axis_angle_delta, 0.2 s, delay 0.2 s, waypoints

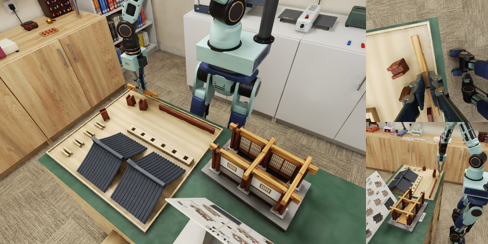R 339 -247 73, 1 0 -100, -100 -9 -1, 11. Base. Camera 880 407 691, -54 -43 -72, -57 82 -6

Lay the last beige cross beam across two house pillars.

position: 1.8 8.6 4.2; rotation: -0.02 0.02 1.00 15.3; gripper: 0.0
base: 0.0 0.0 0.0
